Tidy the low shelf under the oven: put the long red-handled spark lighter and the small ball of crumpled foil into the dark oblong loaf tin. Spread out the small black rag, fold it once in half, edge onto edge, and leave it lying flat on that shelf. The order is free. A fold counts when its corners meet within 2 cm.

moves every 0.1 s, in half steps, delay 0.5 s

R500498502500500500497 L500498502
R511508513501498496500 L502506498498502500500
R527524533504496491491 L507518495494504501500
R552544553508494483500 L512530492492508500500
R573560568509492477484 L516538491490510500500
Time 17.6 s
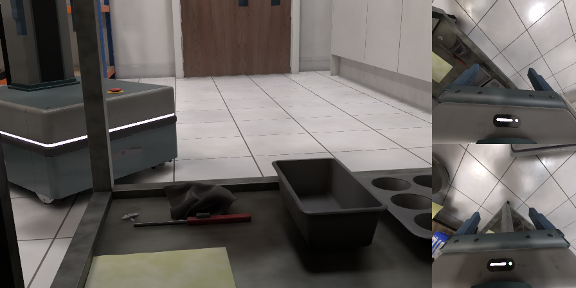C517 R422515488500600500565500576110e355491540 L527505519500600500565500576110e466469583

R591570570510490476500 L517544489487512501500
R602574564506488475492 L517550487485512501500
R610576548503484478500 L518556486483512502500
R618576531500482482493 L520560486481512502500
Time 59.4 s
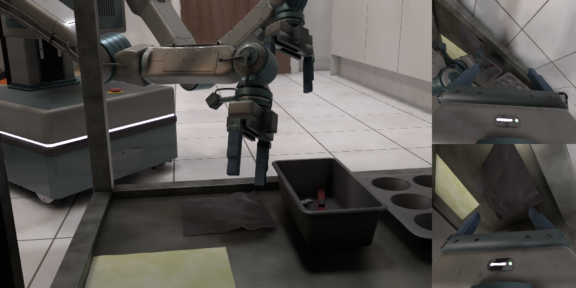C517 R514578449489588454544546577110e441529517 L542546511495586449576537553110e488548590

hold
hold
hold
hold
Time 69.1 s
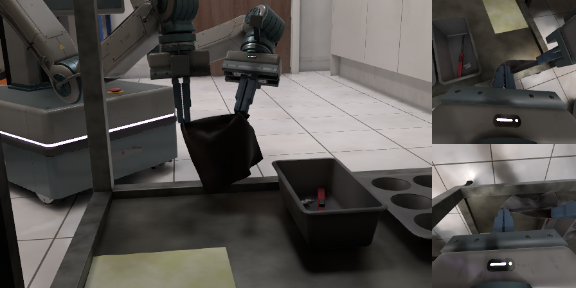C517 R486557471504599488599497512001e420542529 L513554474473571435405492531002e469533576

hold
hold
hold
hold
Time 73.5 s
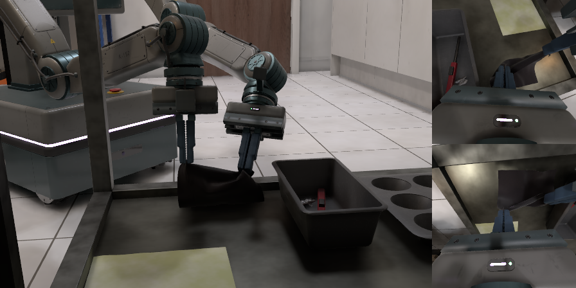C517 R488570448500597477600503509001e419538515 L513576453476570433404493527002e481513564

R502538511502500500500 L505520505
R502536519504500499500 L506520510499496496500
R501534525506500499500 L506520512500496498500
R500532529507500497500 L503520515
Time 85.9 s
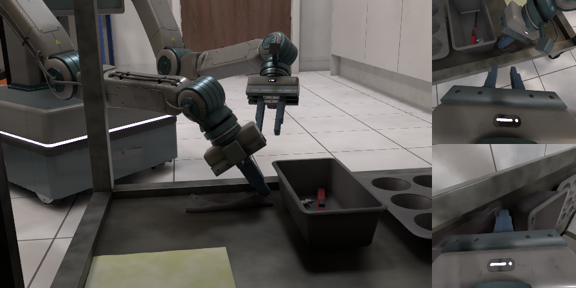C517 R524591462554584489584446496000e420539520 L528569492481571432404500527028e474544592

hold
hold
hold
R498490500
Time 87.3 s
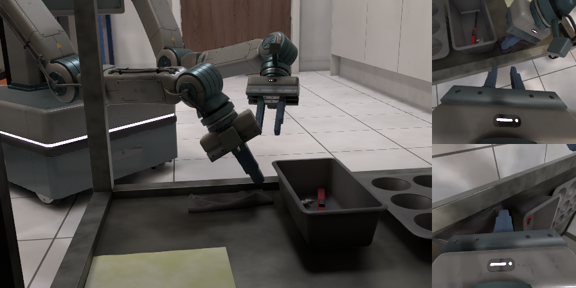C517 R521586466550586488586449497000e420541524 L528569492481571432404500527028e474544592

R443452479498500516524
R462468487
R481482494499500506500
hold
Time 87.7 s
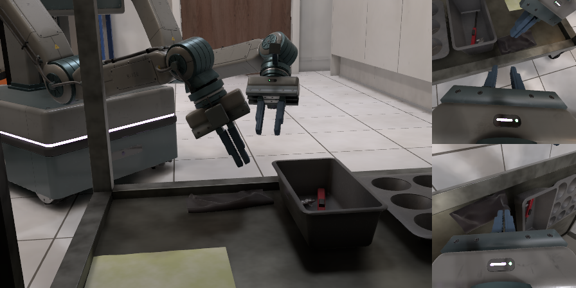C517 R513575463542590488590457498014e418542523 L528569492481571432404500527028e474544592

hold
R500496500
hold
R498490510502498500530 L503490505500500500540
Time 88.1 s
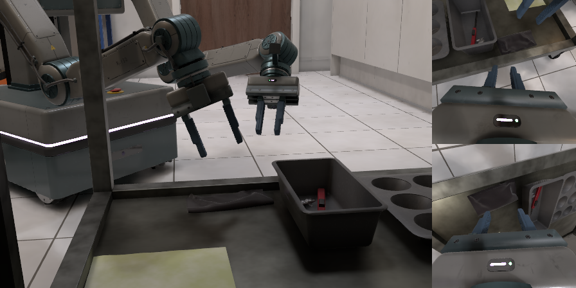C517 R503567459534593487594466499060e416542520 L528569492481571432404500527028e474544592

R494478527503496503500 L510480510500500500540
R490464551507494506500 L520466519500500500540
R486452571510490509500 L527454525500502498540
R483444582512490509500 L530446529502502498540
R482440588512488509500 L532442530502502498535
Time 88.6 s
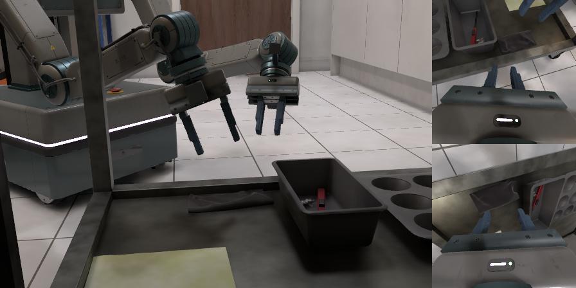C517 R502567459533593486594467500060e416542520 L528569492481571432404500527028e474544592

R482444586512490509500 L530446529
R484450578510490509500 L529452527
R489462557508492508500 L522464519
R494476536 L512476511
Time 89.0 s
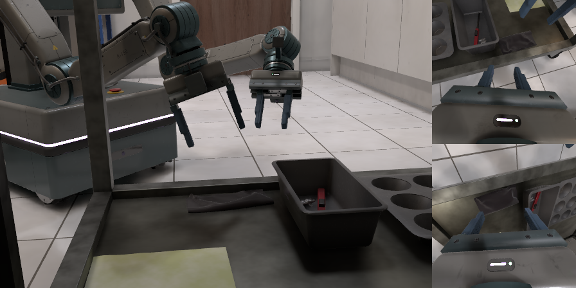C517 R501561467531595491595469502090e418542525 L531564495481571432404500527066e477543593

hold
hold
hold
hold
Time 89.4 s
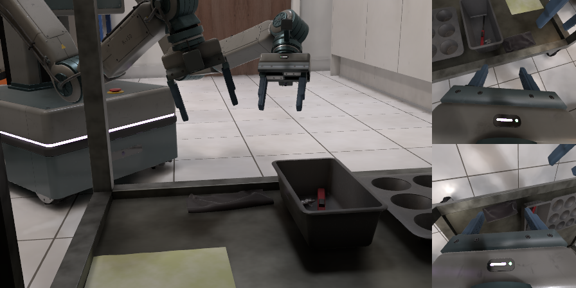C517 R498553479527596498596473505090e421542531 L535557499481572433404501527080e481542595

hold
hold
hold
hold
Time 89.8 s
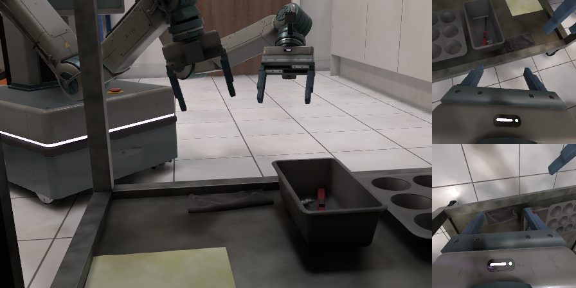C517 R498551484525597501597475507090e423541533 L537554501481572433404500528090e483541595

hold
hold
hold
hold
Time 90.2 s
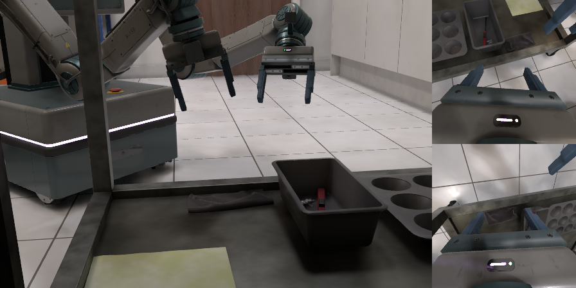C517 R498551484525597501597475507090e423541533 L537554501481572433404501527090e483541595

hold
hold
hold
hold
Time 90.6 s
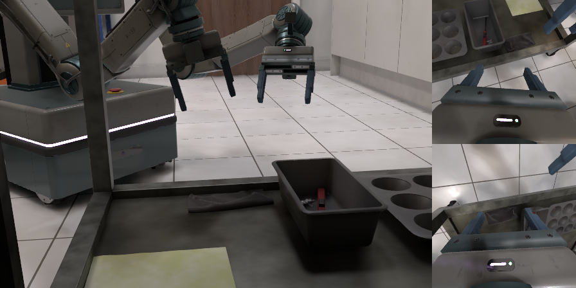C517 R498551484525597501597475507090e423541533 L537554501481572433404501527090e483541595

done
